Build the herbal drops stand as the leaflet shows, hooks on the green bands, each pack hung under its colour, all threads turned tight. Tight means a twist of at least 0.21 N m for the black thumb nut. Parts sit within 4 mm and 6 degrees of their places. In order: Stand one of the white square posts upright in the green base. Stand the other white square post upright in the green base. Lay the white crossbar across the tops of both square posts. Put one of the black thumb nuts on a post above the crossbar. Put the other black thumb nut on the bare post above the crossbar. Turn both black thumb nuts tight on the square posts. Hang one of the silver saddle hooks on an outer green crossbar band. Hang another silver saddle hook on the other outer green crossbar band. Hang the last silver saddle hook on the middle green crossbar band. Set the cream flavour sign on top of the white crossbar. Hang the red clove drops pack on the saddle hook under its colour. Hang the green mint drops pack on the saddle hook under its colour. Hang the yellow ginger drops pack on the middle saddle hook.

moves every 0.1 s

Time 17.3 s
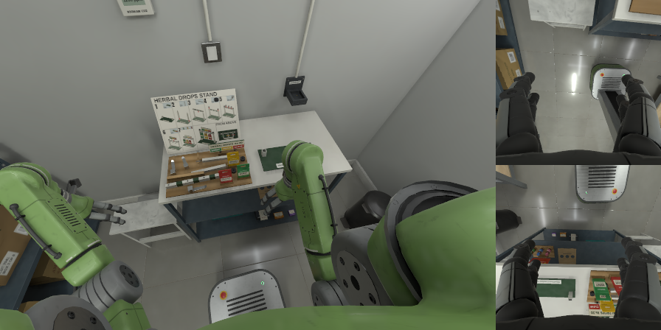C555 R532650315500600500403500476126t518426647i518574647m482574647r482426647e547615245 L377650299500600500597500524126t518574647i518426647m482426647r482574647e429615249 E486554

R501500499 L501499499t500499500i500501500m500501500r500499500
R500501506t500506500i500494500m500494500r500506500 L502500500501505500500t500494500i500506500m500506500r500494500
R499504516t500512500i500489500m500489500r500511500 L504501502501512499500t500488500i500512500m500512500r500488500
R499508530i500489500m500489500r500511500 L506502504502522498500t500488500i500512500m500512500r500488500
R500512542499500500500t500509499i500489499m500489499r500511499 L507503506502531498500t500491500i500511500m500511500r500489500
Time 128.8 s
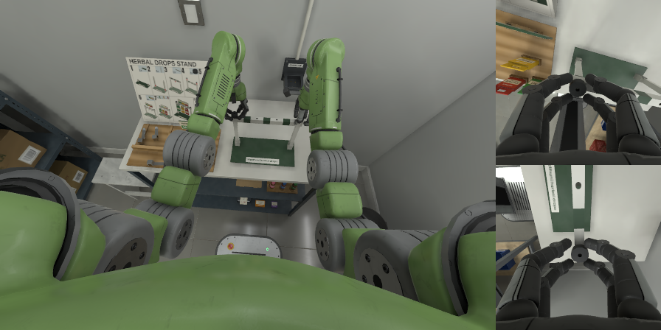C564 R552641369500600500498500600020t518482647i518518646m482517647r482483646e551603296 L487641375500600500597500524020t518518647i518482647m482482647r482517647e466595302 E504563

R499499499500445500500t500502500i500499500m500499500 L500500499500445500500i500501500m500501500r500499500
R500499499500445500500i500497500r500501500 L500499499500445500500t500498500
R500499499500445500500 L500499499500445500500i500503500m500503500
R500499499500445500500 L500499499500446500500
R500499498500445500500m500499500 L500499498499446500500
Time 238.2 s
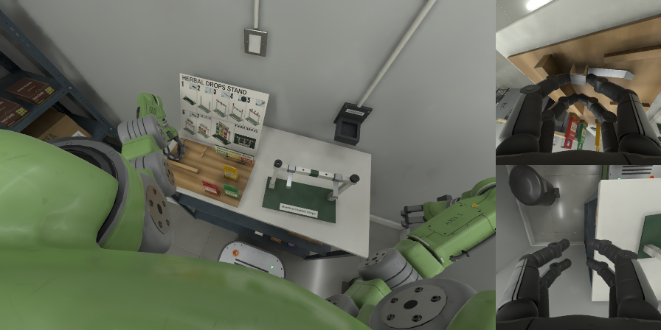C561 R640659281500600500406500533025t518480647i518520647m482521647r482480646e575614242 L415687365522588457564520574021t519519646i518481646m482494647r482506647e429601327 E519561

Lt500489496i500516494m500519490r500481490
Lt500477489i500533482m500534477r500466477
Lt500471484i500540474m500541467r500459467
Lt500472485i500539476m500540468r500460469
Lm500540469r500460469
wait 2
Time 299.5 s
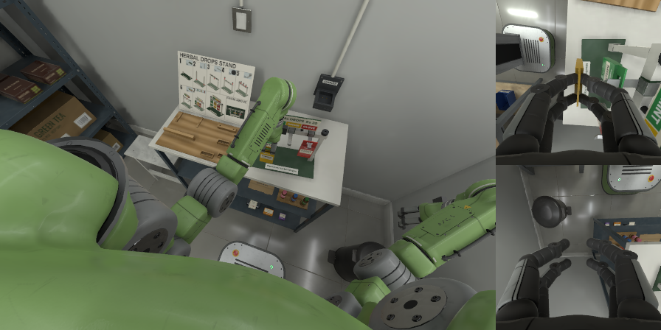C561 R639663281500600500406500533025t518480647i518520647m482521647r482480646e575619242 L523647349500600501524499597000t518508646i518493646m482492646r482507646e479609290 E519561

L544496486499498499500
L536500498
L527504511
L516507518
L507506518
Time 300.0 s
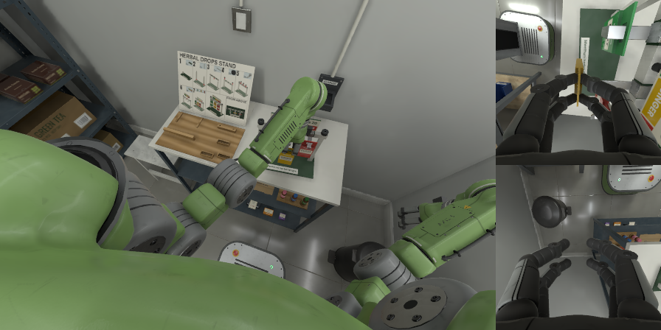C561 R639663281500600500406500533025t518480647i518520647m482521647r482480646e575619242 L540648350500600500523500597000t518508646i518493646m482492646r482507646e490608296 E519561

L501503512
hold
L498499499500500500500
hold
hold
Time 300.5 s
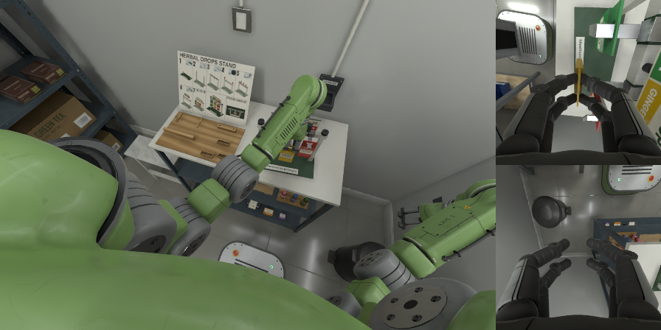C561 R639663281500600500406500533025t518480647i518520647m482521647r482480646e575619242 L541649353500600499522501597000t518508646i518493646m482492646r482507646e491607298 E519561

hold
hold
L498500500
L497500500
hold
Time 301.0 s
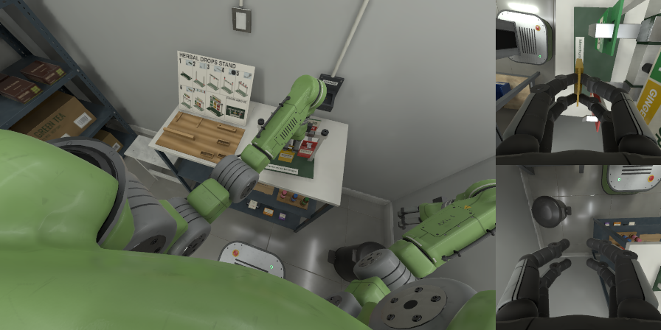C561 R639663281500600500406500533025t518480647i518520647m482521647r482480646e575619242 L541649353500600499522501597000t518508646i518493646m482492646r482507646e491608298 E519561

hold
hold
L500500500500499500500
L500501502500497500500
L500501505
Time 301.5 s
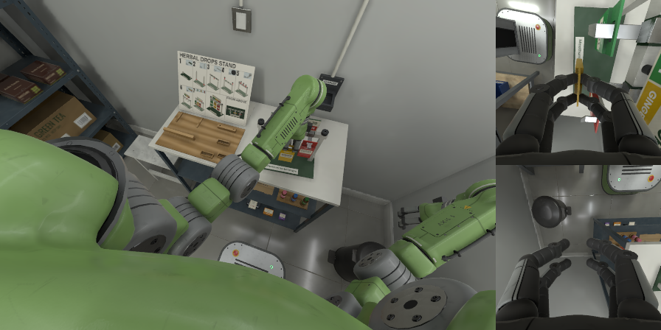C561 R639663281500600500406500533025t518480647i518520647m482521647r482480646e575619242 L541650354500600499520501598000t518508646i518493646m482492646r482507646e491608299 E519561

L500499507
L500499508501500500500
L500500507503500500500
L500501505503500499500
L500500504504500499500
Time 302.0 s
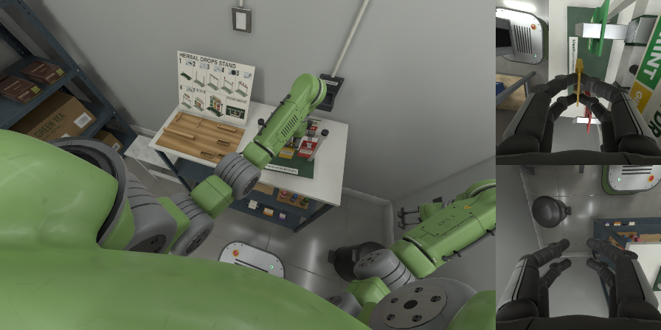C561 R639663281500600500406500533025t518480647i518520647m482521647r482480646e575619242 L542650358500600502520498598000t518508646i518493646m482492646r482507646e492608300 E519561

L500500504505500499500
L499501504505500499500
L499500503506500498500
L499499502507500498500
L499500501507500498500
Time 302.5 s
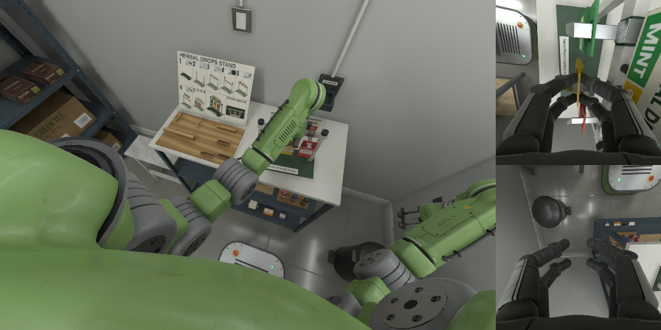C561 R639663281500600500406500533025t518480647i518520647m482521647r482480646e575619242 L542650360503599513520487597000t518508646i518493646m482492646r482507646e491612298 E519561

L500499502507500498500
L499500502507500498500
L499500502507500499500
L499501502507500499500
L500500502507500498500
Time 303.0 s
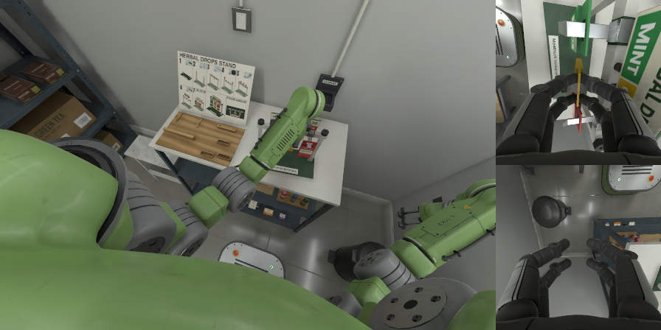C561 R639663281500600500406500533025t518480647i518520647m482521647r482480646e575619242 L543651362505597525519474595000t518508646i518493646m482492646r482507646e489616294 E519561

L499500502507500498500
L499499502507500498500
L499501501507500499500
L499502501506500499500
hold
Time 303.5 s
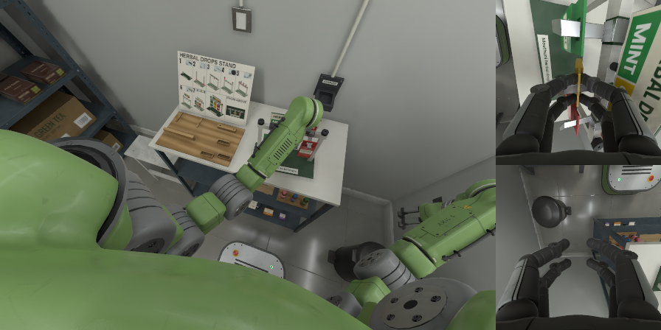C561 R639663281500600500406500533025t518480647i518520647m482521647r482480646e575619242 L543652363508593536518463591000t518508646i518493646m482492646r482507646e487621290 E519561

hold
hold
Lt500496498i500506497m500506497r500494497
Lt500499500i500501500m500501500r500499500
Lt500501500i500499500m500499500r500501500
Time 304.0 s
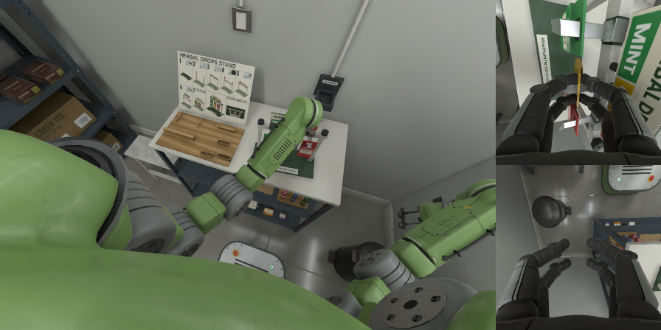C561 R639663281500600500406500533025t518480647i518520647m482521647r482480646e575619242 L543652363508593536518463591000t518508646i518492647m482492646r482508647e487621290 E519561

Lt500502500i500499500m500498500r500501500
Lt500502500i500498500m500498500r500502500
Lt500503500i500497500m500497500r500502500
Lt500503500i500496500m500496500r500504500
Lm500497500
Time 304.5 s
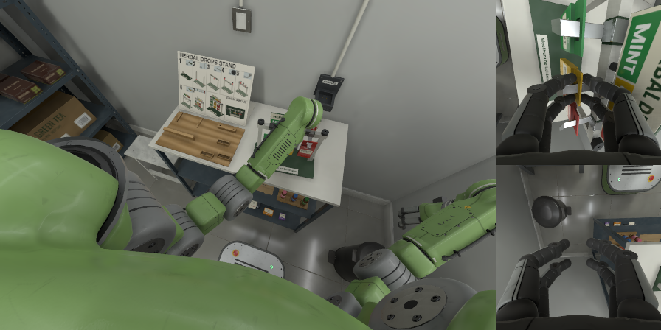C561 R639663281500600500406500533025t518480647i518520647m482521647r482480646e575619242 L543651363508593536518463591008t518513646i518489647m482488646r482511647e487621290 E519561

Li500497500r500504500
Lt500501500m500499500
Li500498500m500499500
hold
L499498499
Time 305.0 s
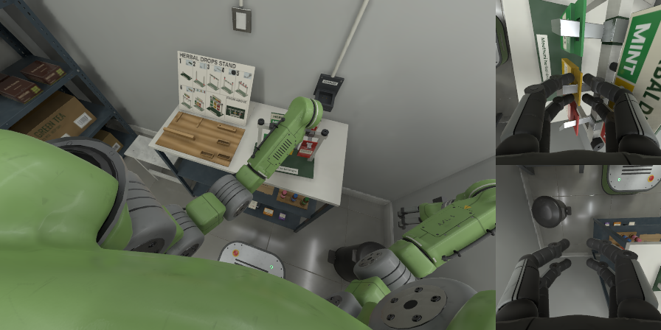C561 R639663281500600500406500533025t518480647i518520647m482521647r482480646e575619242 L543651363508593536518463591012t518514646i518486647m482486647r482514647e487621290 E519561

hold
L498495498
L497489495
L494483492t500506500i500495500m500494500r500506500
L487481491t500509500i500491500m500491500r500509500
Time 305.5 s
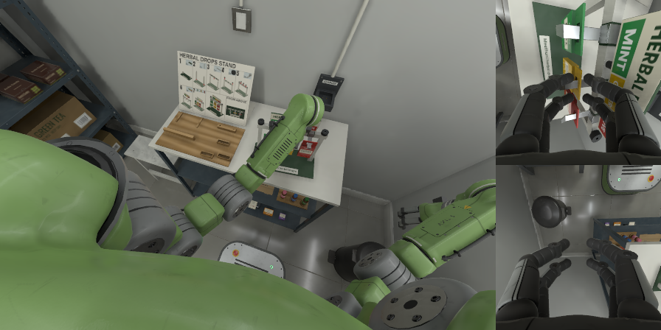C561 R639663281500600500406500533025t518480647i518520647m482521647r482480646e575619242 L542646361508593536518463591017t518517646i518484647m482484647r482516647e487620289 E519561

L475485493
L460494496
L450501498499498500500
L446503498498494499500
L446504499497490499500
